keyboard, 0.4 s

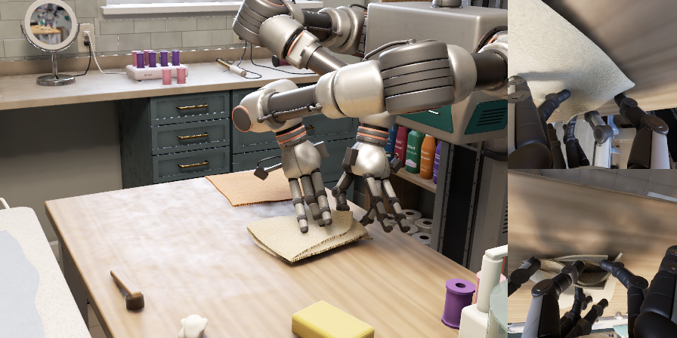R 196 478 1128, -21 95 -24, 64 -6 -77, 23, tips 0 -21 145, 23 103 129, 0 19 146, -23 99 132. L 139 479 1159, 38 91 -16, 19 9 98, 68, tips 0 44 145, 23 -98 133, 0 -42 147, -23 -98 133. Base. Camera 506, 0 32 95, 100 -1 0

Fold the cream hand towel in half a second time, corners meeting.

R> d1 f1 w1 i5 e13 j3 L> x15
